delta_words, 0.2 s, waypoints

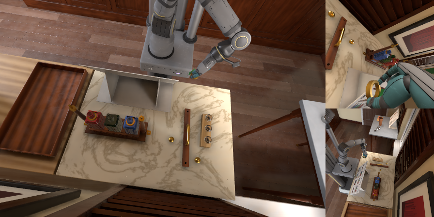R 193 565 412, -22 94 26, -75 0 -66, 20, tips 12 16 105, 13 60 105, 6 37 53. Base. Camera 802, 7 92 39, 100 -8 0

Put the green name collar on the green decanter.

R left 43 up 60 near 21 cw 8 close 15t501516497i502486497m500500500 B501500500
